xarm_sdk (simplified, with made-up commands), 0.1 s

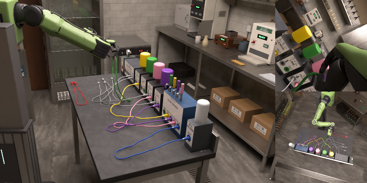R 349 -546 325, -26 -49 -83, 48 -81 33, 0, tips 18 36 107, 19 52 108, 6 45 65, -10 42 57. Base. Camera -1271 -583 845, 90 -6 -42, -5 -100 4
arm.set_servo_cartesian([349.3, -546.2, 325.3, 158.2, 26.6, 20.6])
arm.set_gripper_position(0)
arm.move_thumb(17.9, 36.5, 107.2)
arm.move_index(19.4, 52.3, 108.4)
arm.move_middle(6.5, 44.6, 64.9)
arm.move_ring(-9.9, 42.2, 57.4)
base.move(0.0, 0.0, 0.0)

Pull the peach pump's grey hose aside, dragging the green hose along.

arm.set_servo_cartesian([338.4, -512.7, 289.8, 161.6, 21.5, 23.1])
arm.set_gripper_position(2)
arm.move_thumb(17.7, 41.5, 104.4)
arm.move_index(20.1, 47.6, 105.6)
arm.move_ring(-9.9, 42.2, 57.3)
base.move(0.2, 0.0, 0.0)
